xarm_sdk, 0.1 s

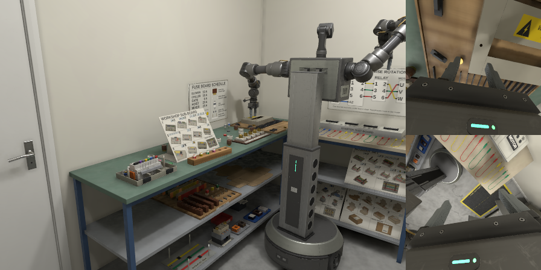R 418 -259 531, 0 0 -100, 90 -44 0, 110. L 261 702 93, 0 -1 -100, 99 10 0, 58. Base. Camera -1948 -987 635, 66 71 -25, 73 -69 -1
right.set_servo_cartesian([418.5, -258.5, 531.4, -179.8, 0.1, 64.1])
right.set_gripper_position(850)
left.set_servo_cartesian([261.4, 701.7, 93.3, -179.9, 0.5, 95.8])
left.set_gripper_position(445)
base.move(0.0, 0.0, 0.0)

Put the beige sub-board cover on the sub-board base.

right.set_servo_cartesian([417.9, -259.0, 531.4, -179.8, 0.1, 64.1])
left.set_servo_cartesian([271.1, 733.9, 80.1, -180.1, 0.2, 95.8])
base.move(-0.2, 0.0, 0.0)
